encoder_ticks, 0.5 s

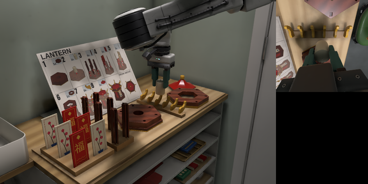R joints -47 71 101 104 -69 -84 19, 731 -69 128, 0 0 -100, -98 -19 0, 36. Torso joints 523. Base. Camera 91 784 527, 62 -69 -38, -75 -66 -1
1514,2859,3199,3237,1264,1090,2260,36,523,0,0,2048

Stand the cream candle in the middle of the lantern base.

1356,2870,3245,3192,1257,1150,2403,0,522,0,0,2048
